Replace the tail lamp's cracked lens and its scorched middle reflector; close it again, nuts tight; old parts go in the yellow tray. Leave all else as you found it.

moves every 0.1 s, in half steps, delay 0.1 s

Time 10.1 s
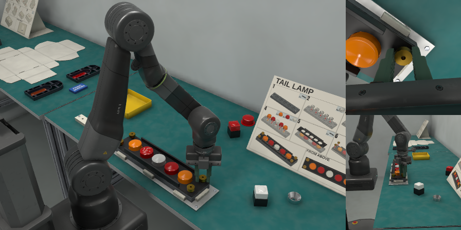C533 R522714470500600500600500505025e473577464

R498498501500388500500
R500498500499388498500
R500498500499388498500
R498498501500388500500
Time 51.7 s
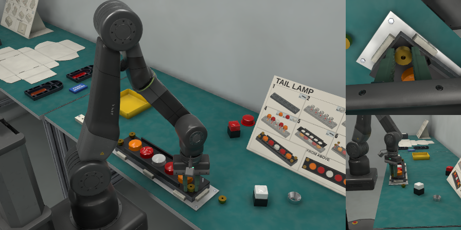C533 R512713460500600500400500491024e467574459

R500500500500388500500
R500500500499386498500
R500500500499386498500
R500500500500388500500
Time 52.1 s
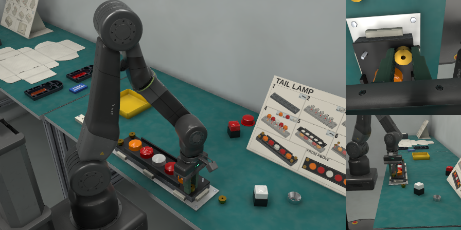C533 R512713459500600500440500420024e467574459

R500500500500388500500
R500500500499388498500
R500500500499388498500
R500500500500388500500
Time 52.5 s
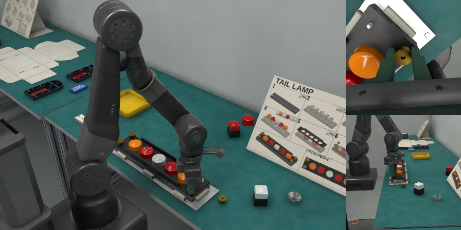C533 R512713459500600500529500404024e467574459

R500500500500386500500
R500500500500386500500
R501500502500388500500
R501500502500388500500
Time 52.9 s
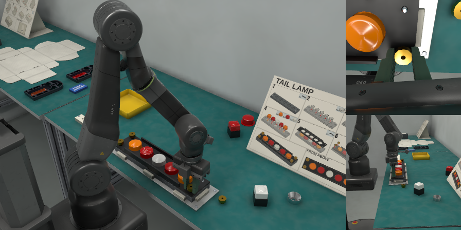C533 R512713459500600500586500448024e467574459

R498500501500388500500
R498500501502388499500
R498500501500388500500
R498500501500388500500
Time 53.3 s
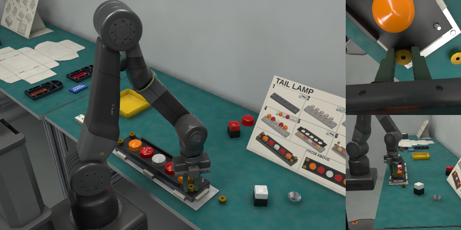C533 R512713459500600500596500528024e467574458

R498500501500386500500
R498500501500386500500
R498500501500388500500
R498500501500388500500
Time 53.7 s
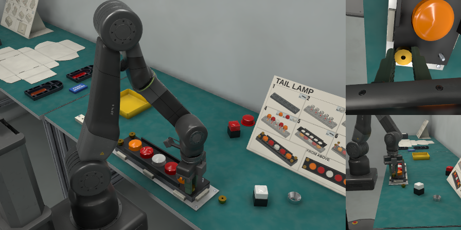C533 R512713459500600500543500590024e467574459

R498500501500396500510
R498500501500434500509
hold
R498500501500496500500
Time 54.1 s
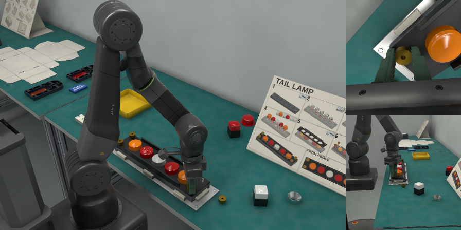C533 R512713459500600500484500599024e467574459

hold
hold
R500498500502508499500
R500498500500546500500
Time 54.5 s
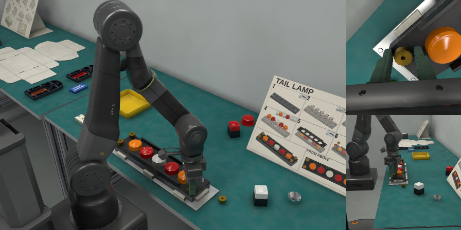C533 R512713460500600500484500599033e467574459

R500500500500588500500
R498500501500608500500
R498500499500612500500
R498498501500612500500
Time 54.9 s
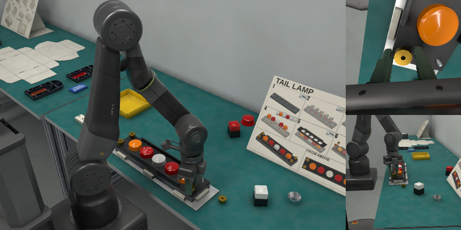C533 R512713459500600500546500589033e467574458

R500500500500612500500
R500500500500612500500
R498500501500612500500
R498498501500612500500
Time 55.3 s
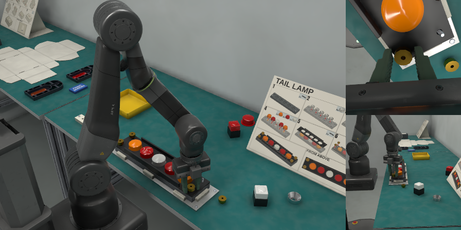C533 R512713459500600500597500525033e467574458

R500498500500614500500
R500500500500614500500
R498500501501612502500
R498500501501612502500
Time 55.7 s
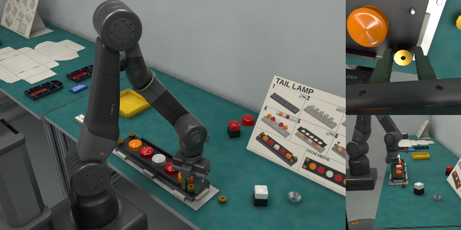C533 R512713459500600500584500445033e467574459

R500500500500612500500
R498500501500612500500
R498498501500612500500
R498498501500612500500
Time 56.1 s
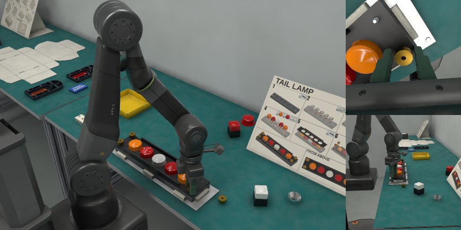C533 R512713460500600500516500401033e467574459

R500500500500612500500
R500500500500614500500
R500500500500614500500
R498498501500612500500
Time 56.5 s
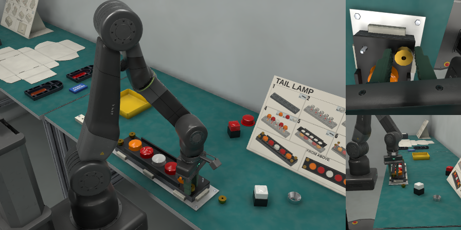C533 R512713460500600500437500422033e467574459

R498498501500612500500
R498500501500612500500
R498500499500604500500
R499500498500566500500
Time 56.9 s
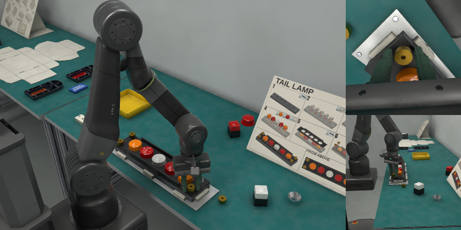C533 R512713460500600500400500494033e467574459

R500498500
R498500501500504500500
R498500501500500500468
hold
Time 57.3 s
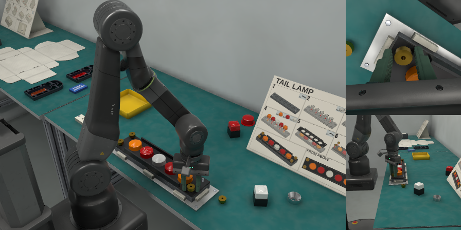C533 R512713459500600500401500514033e467574459

hold
hold
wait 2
R498498501499454498500
R498498501501408498500
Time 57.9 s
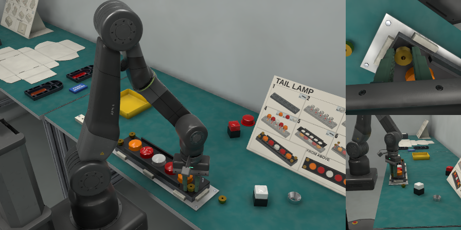C533 R512713459500600500401500513025e467574459

R498498501500388500500
R498498501500388500500
R500498500500388500500
R500498500500388500500
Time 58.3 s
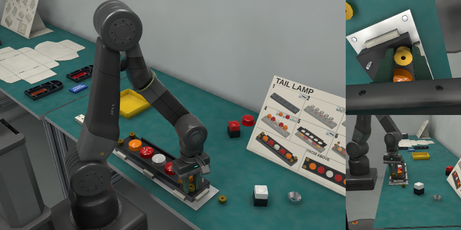C533 R512713459500600500418500443025e467574459

R500498500500388500500
R500498500500386500500
R500498500500386500500
R500498500500388500500
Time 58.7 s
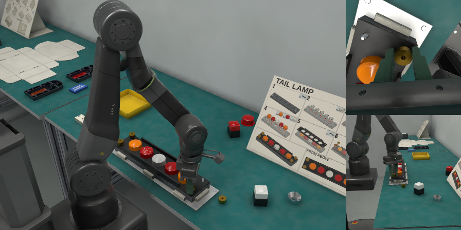C533 R512713459500600500488500401025e467574459

R500498500502388499500
R498498501502388499500
R498498501500388500500
R498498501500388500500
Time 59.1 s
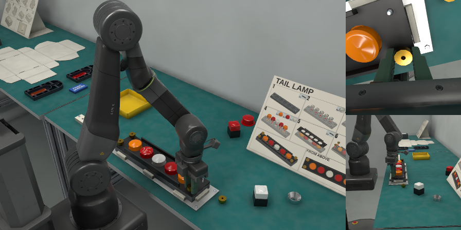C533 R512713459500600500565500424025e467574459

R498498501500388500500
R498498501500386500500
R498498501502386499500
R498498501502388499500
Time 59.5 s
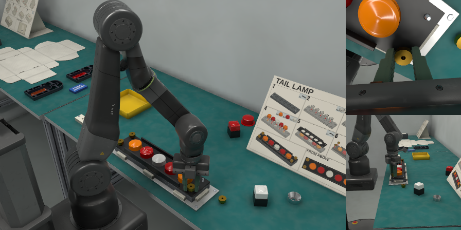C533 R512713459500600500600500498025e467574459

R498498501499388498500
R498498501499388498500
R498498501500388500500
R498498501500388500500
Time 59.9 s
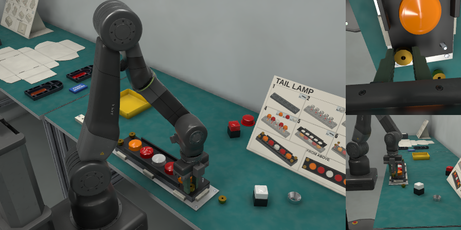C533 R512713459500600500569500572025e467574458

R498498501502386499500
R498498501500394500510
R498498501500434500507
R498498501502476499500
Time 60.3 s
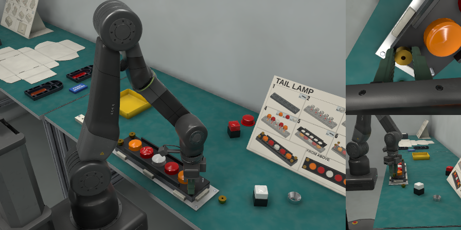C533 R512713459500600499488500599025e466574459

hold
R500500500500508500500
R500500500500548500500
R500500500500588500500
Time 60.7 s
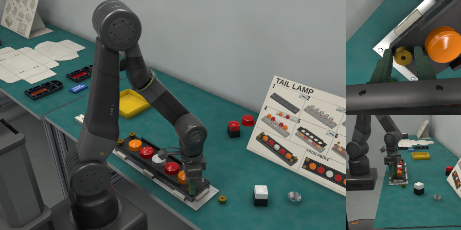C533 R512713459500600500490500599032e466574458

R498500501500608500500
R498500501500612500500
R498498501500612500500
R500498500500612500500
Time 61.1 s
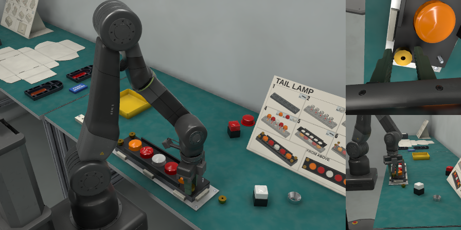C533 R512713460500600500555500583032e466574458

R500500500500612500500
R498500501501614502500
R498500501501614502500
R500498500500612500500
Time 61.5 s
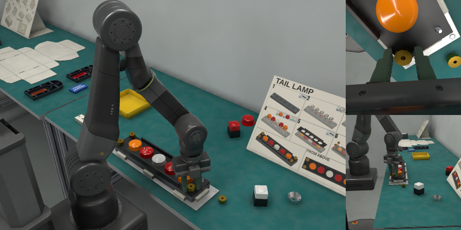C533 R512713460500600500599500515032e466574458

R499498498500612500500
R498500499500612500500
R498500501500612500500
R498500501500612500500
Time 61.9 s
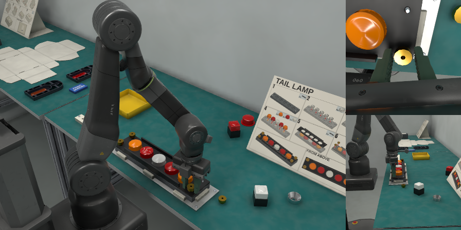C533 R512713459500600500570500429032e466574458

R498500501500612500500
R500500500500612500500
R500498500500612500500
R500498500500614500500
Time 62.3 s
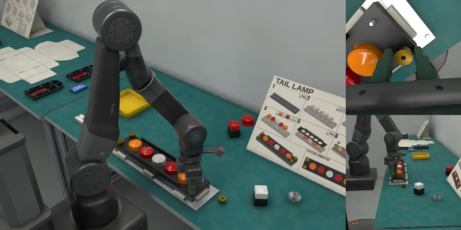C533 R512713459500600500505500400032e466574459

R498500501502614499500
R498500501502612499500
R498498501500612500500
R500498500501612502500
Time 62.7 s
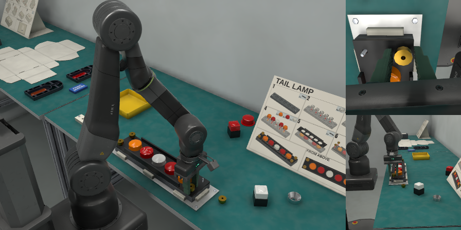C533 R512713459500600500422500437032e466574458

R500500500500612500500
R498500501500612500500
R498500501500612500500
R500500500500606500500
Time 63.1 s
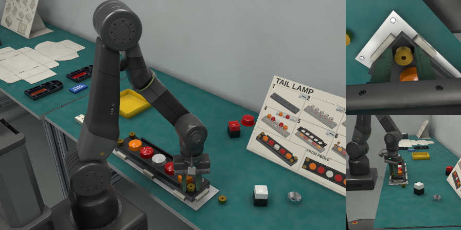C533 R512713460500600500400500505032e466574458

R500500500500566500500
R498498501500524500500
hold
R498500501500500500468
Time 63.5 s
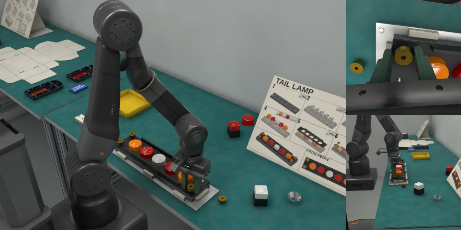C533 R512713460500600500415500553032e467574458

hold
hold
hold
hold
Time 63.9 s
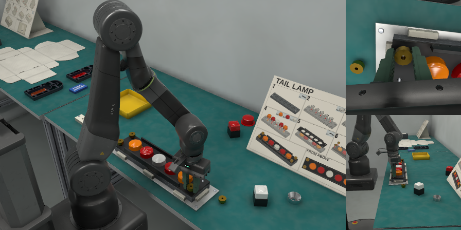C533 R512713460500600500415500553025e467574459

hold
R498498499500454500500
R498498499500406500500
R500498500499388498500
R500498500499388498500
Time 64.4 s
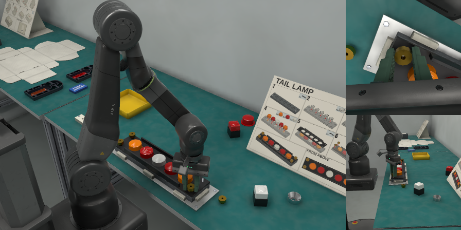C533 R512713460500600500400500501025e466574459

R500498500500388500500
R500498500500388500500
R500498500502388499500
R500498500500388500500
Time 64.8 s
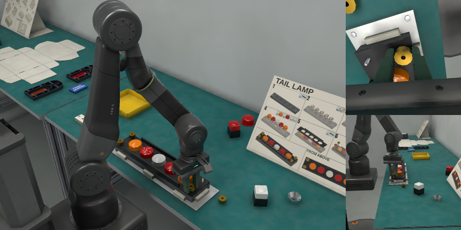C533 R512713460500600500424500434025e466574459

R500498500499388498500
R500498500499386498500
R500498500500386500500
R500498500500388500500
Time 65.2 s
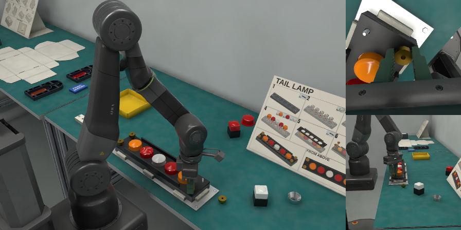C533 R512713459500600500498500400025e466574458

R500498500500388500500
R500498500502388499500
R500498500501388498500
R500498500499386498500
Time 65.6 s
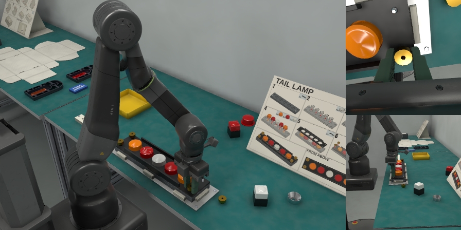C533 R512713459500600500572500431025e466574458

R500498500500386500500
R500498500500388500500
R498498501499388498500
R498498501499388498500
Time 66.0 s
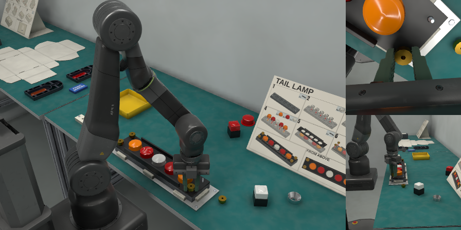C533 R512713459500600500600500508025e466574458

R498498501500388500500
R498498501500386500500
R498498501499386498500
R498498501500388500500
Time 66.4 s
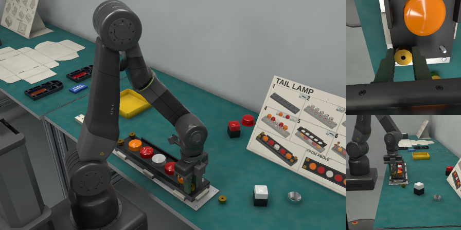C533 R512713459500600500561500579025e466574458

R498498501500388500500
R498498501500396500510
R498498501500434500508
R498498501500476500500
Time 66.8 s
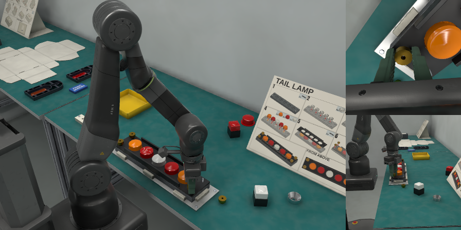C533 R512713459500600500489500599025e466574458

hold
R498500501500508500500
R500500500500546500500
R500500500500588500500
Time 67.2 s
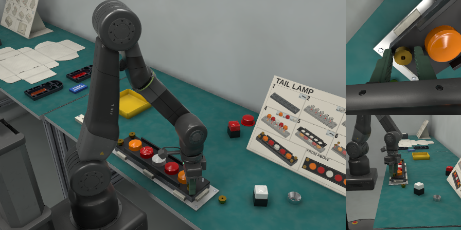C533 R512713460500600500490500600033e466574458

R498500501500608500500
R498500501500612500500
R498498501500612500500
R500498500500612500500
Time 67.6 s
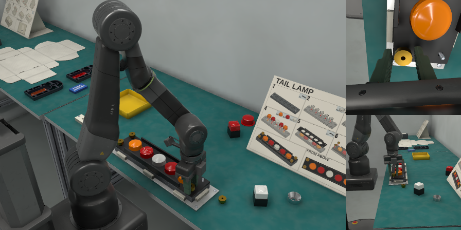C533 R512713460500600500564500577033e466574458

R499500498500612500500
R499500498500612500500
R498500501500612500500
R498498501500614500500
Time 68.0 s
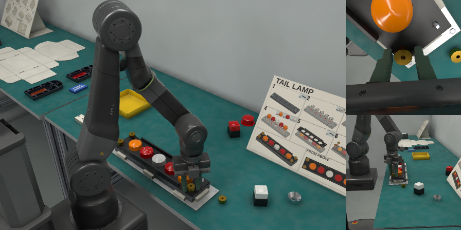C533 R512713459500600500600500505033e466574458

R498498501500614500500
R500500500500612500500
R500500500500612500500
R498500501500612500500
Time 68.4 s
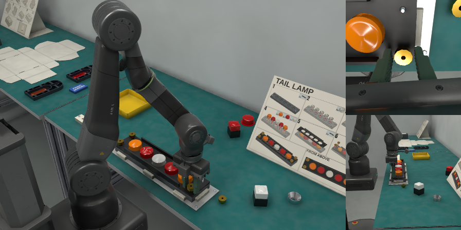C533 R512713459500600500570500429033e466574458

R498498501500612500500
R498498501500612500500
R500500500502612499500
R500500500502612499500
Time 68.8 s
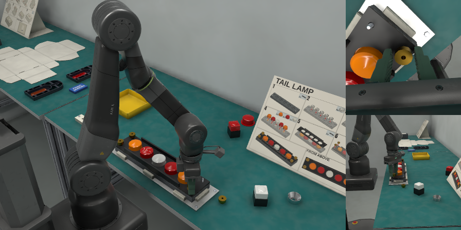C533 R512713459500600500495500400033e466573458

R498500501501614502500
R498500501501614502500
R500500500500612500500
R500498500500612500500
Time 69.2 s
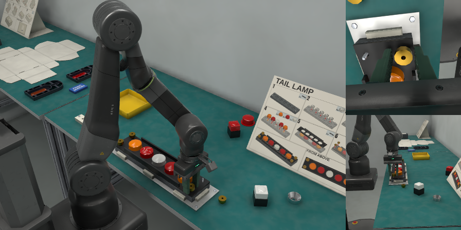C533 R512713460500600500422500437033e466574458

R498498501500612500500
R498500501500612500500
R498500501500612500500
R498500501500604500500
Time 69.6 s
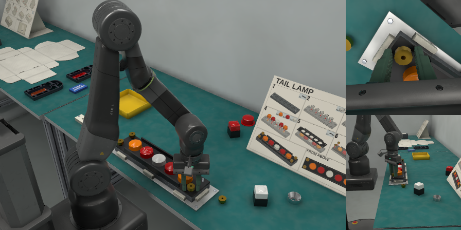C533 R512713460500600500401500515033e466574458

R500498500500566500500
R500498500500524500500
hold
R498500499500500500468
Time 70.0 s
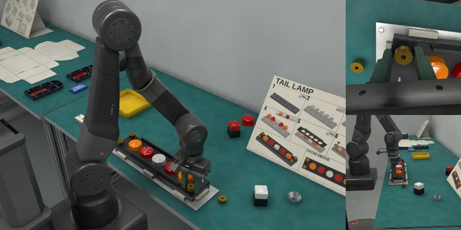C533 R512713460500600500415500553033e466574458

hold
hold
hold
hold
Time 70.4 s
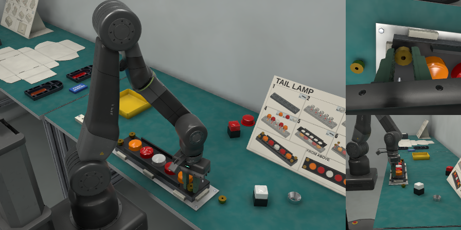C533 R512713459500600500415500553024e466574458

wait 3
R500500500500454500500
R500500500499408498500
R500500500499388498500
R498498501500388500500
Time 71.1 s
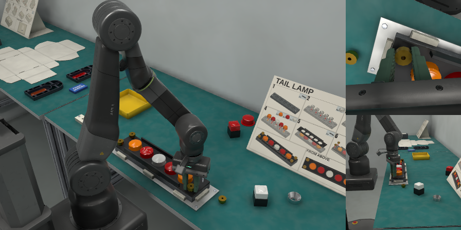C533 R512713459500600500402500522024e466574458

R498498501500388500500
R498498501499388498500
R498498501499388498500
R498498501500386500500
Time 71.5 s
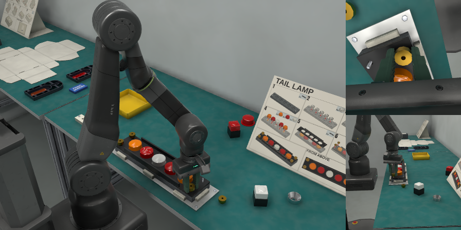C533 R512713459500600500418500443024e466574458

R498498501500386500500
R498498501500388500500
R498498501500388500500
R498498501502388499500
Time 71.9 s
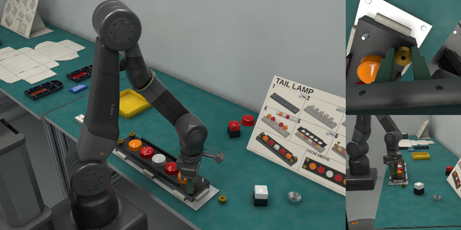C533 R512713459500600500488500401024e466574458

R498498501500388500500
R498498501500388500500
R498498501502388499500
R498498501500388500500
